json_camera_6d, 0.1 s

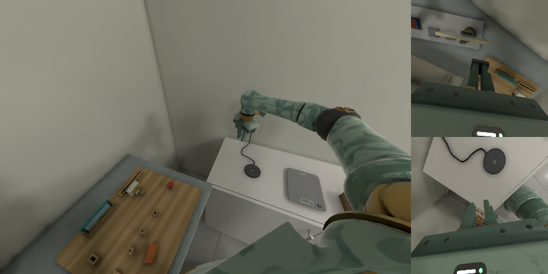R 185 2 713, -1 74 67, 49 59 -64, 20. L -576 305 303, -3 75 66, 6 -66 75, 7. Base. Camera 1527, 0 -74 -67
{"right": {"position": [0.185, 0.002, 0.713], "rotation": [0.871, -0.324, 0.368, 0.491, 0.586, -0.645], "gripper": 0.020}, "left": {"position": [-0.576, 0.305, 0.303], "rotation": [-0.998, -0.063, 0.023, 0.059, -0.662, 0.748], "gripper": 0.007}, "base": [0.000, 0.000, 0.000]}

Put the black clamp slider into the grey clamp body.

{"right": {"position": [0.185, 0.002, 0.713], "rotation": [0.871, -0.324, 0.368, 0.491, 0.586, -0.645], "gripper": 0.020}, "left": {"position": [-0.608, 0.322, 0.270], "rotation": [-0.999, -0.034, -0.009, 0.016, -0.662, 0.749], "gripper": 0.000}, "base": [0.000, 0.000, 0.000]}
